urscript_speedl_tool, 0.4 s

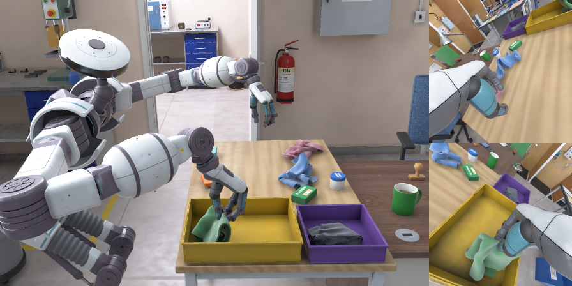R 11 653 1077, -16 99 1, 99 16 -3, 0, tips 16 42 153, 31 59 154, 6 63 155. L 189 601 1765, 0 100 0, -63 0 77, 41, tips 21 -27 153, 30 -88 155, 6 -88 154. Base. Camera 757, -1 37 93, 100 3 0

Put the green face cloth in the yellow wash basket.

speedl(in_tool([0.000, 0.023, 0.010, 0.02, -0.01, 0.00]), a=5) # right
rq_move(255) # right
set_thumb([0.000, 0.000, 0.000]) # right
set_index([0.000, 0.000, 0.000]) # right
set_middle([0.000, 0.000, 0.000]) # right
speedl(in_tool([0.000, 0.000, 0.000, 0.00, 0.00, 0.00]), a=5) # left
rq_move(168) # left
set_thumb([0.000, 0.000, 0.000]) # left
set_index([0.000, 0.000, 0.000]) # left
set_middle([0.000, 0.000, 0.000]) # left
set_base([0.000, 0.000, 0.000])
